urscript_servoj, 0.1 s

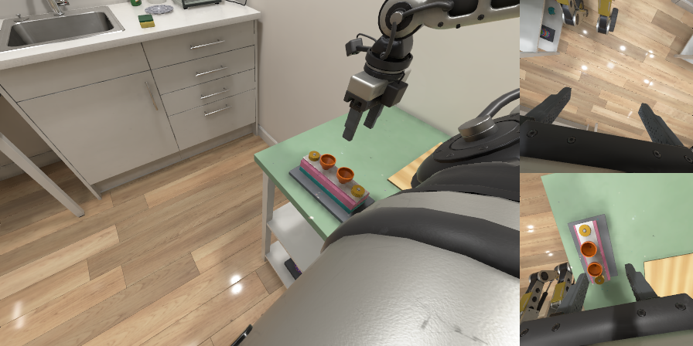R joints 35 121 -51 121 -73 68 13, 251 -473 182, 0 0 -100, -10 -99 0, 60. L joints 139 49 -109 111 126 -97 59, 352 197 362, 0 0 -100, 0 100 0, 110. Torso joints 417. Base. Head -42 49. Camera 98 -52 487, 49 -44 -75, -67 -74 0
servoj([0.6149, 2.1080, -0.8834, 2.1180, -1.2822, 1.1903, 0.2212]) # right
rq_move(116) # right
servoj([2.4215, 0.8536, -1.8993, 1.9443, 2.1930, -1.6909, 1.0383]) # left
rq_move(0) # left
set_torso([0.417])
set_base([0.000, 0.000, 0.0000])
set_head([-0.7305, 0.8513])

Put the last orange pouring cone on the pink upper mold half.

halt
